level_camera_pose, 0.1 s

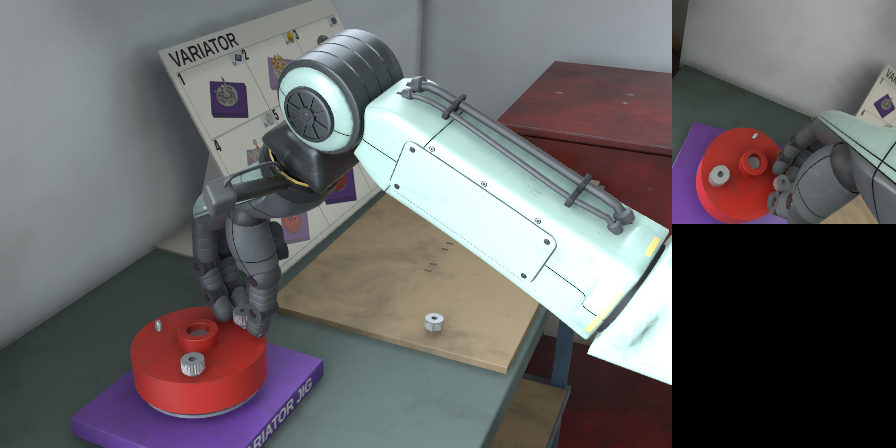R -86 385 621, 1 100 0, -62 1 79, 21, tips 19 36 149, 30 75 149, 8 77 150, -13 51 69. Camera 1278, 0 43 90, 100 0 0
R479596405501600500438501579021t500500500i500500500m500500500r500500500

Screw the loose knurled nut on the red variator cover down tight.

R479596405500600500419500559012t501505500i501497500m500495500r500498511
